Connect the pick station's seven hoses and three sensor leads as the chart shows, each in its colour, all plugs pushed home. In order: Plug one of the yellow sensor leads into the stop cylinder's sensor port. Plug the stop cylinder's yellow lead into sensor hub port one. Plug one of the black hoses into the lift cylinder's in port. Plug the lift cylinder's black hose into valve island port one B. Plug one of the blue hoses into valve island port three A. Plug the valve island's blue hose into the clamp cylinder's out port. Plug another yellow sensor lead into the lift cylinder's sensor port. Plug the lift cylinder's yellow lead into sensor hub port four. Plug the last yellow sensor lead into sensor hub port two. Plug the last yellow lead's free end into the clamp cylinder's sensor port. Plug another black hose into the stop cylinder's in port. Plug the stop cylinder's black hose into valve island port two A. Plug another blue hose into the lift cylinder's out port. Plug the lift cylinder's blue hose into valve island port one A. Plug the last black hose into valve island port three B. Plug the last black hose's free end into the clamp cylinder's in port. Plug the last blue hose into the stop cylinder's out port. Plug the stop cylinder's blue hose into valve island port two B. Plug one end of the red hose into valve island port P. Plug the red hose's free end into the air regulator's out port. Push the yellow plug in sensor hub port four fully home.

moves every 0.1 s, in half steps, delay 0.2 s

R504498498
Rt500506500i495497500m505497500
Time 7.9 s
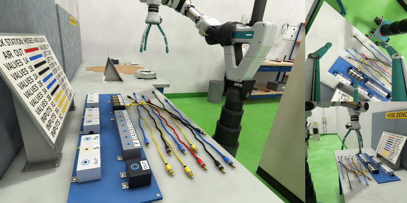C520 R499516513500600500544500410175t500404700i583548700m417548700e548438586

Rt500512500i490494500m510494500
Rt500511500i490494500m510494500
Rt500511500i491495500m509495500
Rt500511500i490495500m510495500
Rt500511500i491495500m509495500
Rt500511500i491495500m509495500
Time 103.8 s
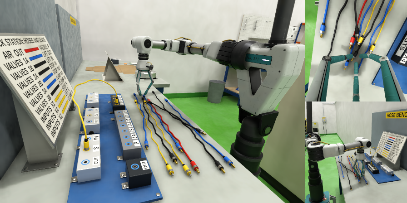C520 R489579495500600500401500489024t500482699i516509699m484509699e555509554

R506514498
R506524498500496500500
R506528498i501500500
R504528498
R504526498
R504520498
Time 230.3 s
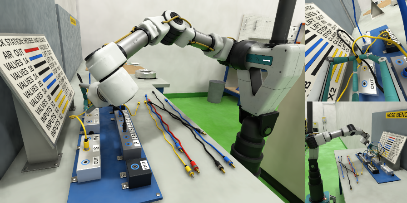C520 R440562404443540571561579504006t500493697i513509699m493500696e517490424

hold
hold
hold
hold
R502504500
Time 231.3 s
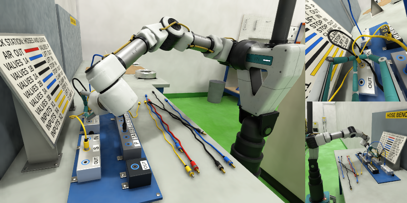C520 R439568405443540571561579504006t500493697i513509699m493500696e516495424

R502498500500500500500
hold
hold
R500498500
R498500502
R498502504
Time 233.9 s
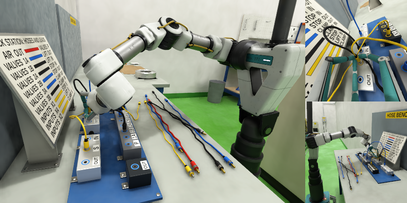C520 R440570404446550568567575498007t500491698i513507699m494498696e514495427

R506504496
hold
hold
R506508498
R506510496498500498500t500519493i471484487m521493491
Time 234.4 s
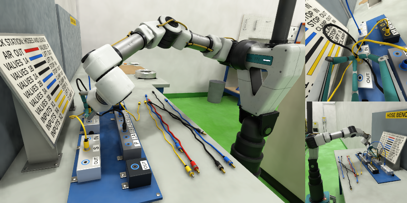C520 R440570404447553566568573496007t500492697i513507699m494498696e514494429

R506514496t500520492i470483486m522493490
R506516496
R508518496
R508518496
R508518496496500496500
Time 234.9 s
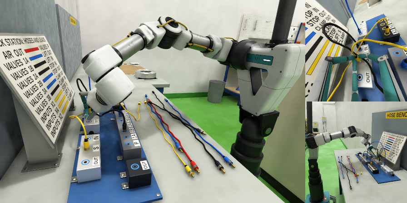C520 R440571403447553566568573495007t500491698i513506699m494497696e514494428

R506516496
hold
hold
hold
R506512496i469484485m522494489
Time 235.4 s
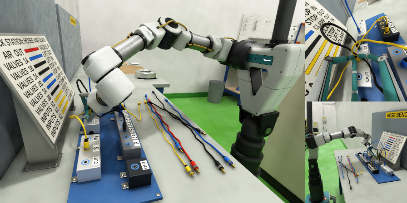C520 R441572403448554566569573495007t500490698i513505699m494496696e513495429

Rt500523491m523494489
R506514496
R506516496i468484485
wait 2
R506504496t500520493i471486487m519495491
R506494496t500508497i484494493m507502497
R508490494t500494501i500502499m492511502
R510488493t500489502i505505501m487513504
R515484487t500488502i506505501m486514504
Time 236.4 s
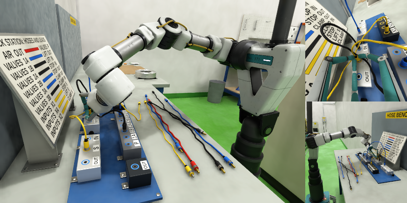C520 R441572403448555566569572494008t500489698i513506699m494497696e513495429

R519478481t500494501m493506502
R525468473t500499500i502501500m499502500
R530458466t500498500i503502500m499501500
R539448454t500492500i507504500m494503500
R549442443t500488500i510506500m490506500
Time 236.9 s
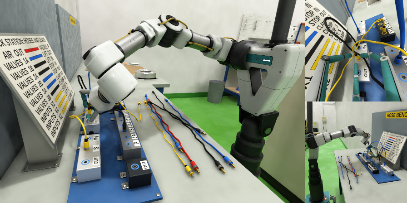C520 R444568400448555565569572494032t500478700i519511700m481511700e514492428

R560434429494500496500
R566426421489500489500
R571412416475500479500
R568404422467500472500t500503500i497498500m503498500
R553400451469494474500t500509500i492495500m508495500
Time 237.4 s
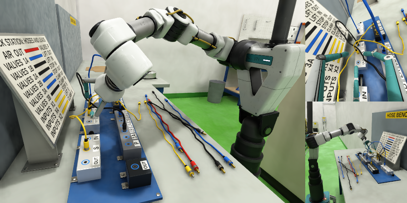C520 R454556387450559563572569491055t500465700i530517700m471517700e519487422

R537402488479486483500t500512500i489494500m511493500
R525390527487474487500t500512500i490494500m510494500
R523380555491460489500t500507498i491495497m508495497
R526398581491446487500t500501500i498499500m502499500
R531432602489432483500t500504499i494497499m506497499
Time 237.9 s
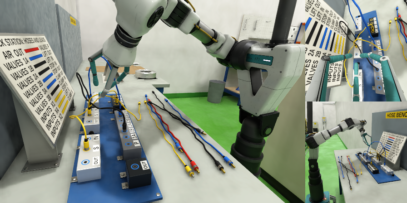C520 R463537380455575548582557488027t500480700i517510700m483510700e520474429

R532466612489426479500t500513497i485491495m515491495e482464727
R532484616489422477500t500501500i498499500m502499500
R532490616493422476500t500495502i508504502m493504502
R532494614495420476500i510506503m490506503
R528494612499420476500
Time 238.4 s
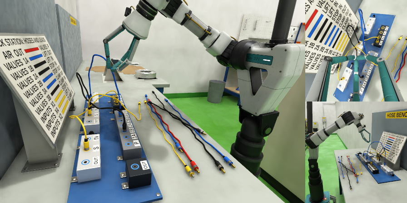C520 R467527399448584518585547525009t500486698i509505697m491505697e518461469

R528496612501420476500t500499500
R526496612503420476500
R524498609505420476500
R522506609509420476500
R522522607511420479500e539568600
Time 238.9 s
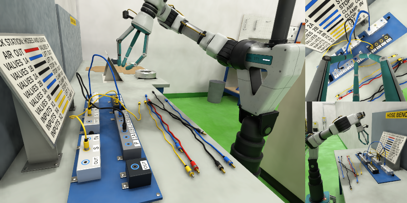C520 R474527420461591491565535567024t500482699i516509699m484509699e522471509

R522554603513420481500e539566588
R523586601515422481500
R521608599517422483500
R521618599519422485500
R523616599521422487500
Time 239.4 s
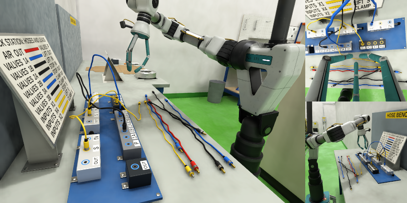C520 R479536441482597483524521595024t500482699i516509699m484509699e530485529

R525614599523422489500
R527610600522420493500
R525610595522422495500
R522606581520434497500e530534534
R519598561516452499500
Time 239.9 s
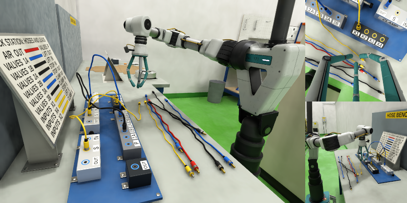C520 R485560462497600491472508596024t500482699i516509699m484509699e536497540

R512582535510470499500
R509562517506484500500
R504538506
hold
hold
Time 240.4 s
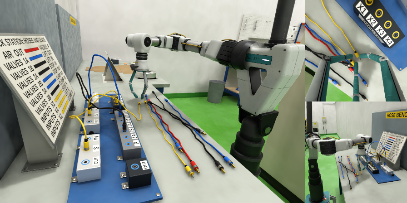C520 R488578472500600500446500584024t500482699i516509699m484509699e540503544

R502498498500500500500
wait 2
R504506496
R504514496500502500500
R504524494
R502528494
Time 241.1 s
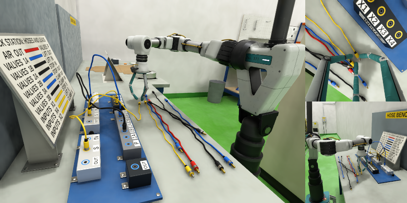C520 R487580472500600500446500584024t500482699i516509699m484509699e540504544

R502528494
R502524496
R502520498
R502514498500500500500
R502508498
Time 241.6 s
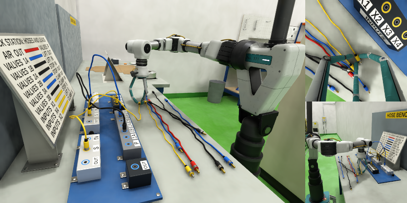C520 R488585472500600500447500585024t500482699i516509699m484509699e539505544

hold
hold
Rt500502500i499499500m501499500
Rt500504500i497498500m503498500
Rt500504500
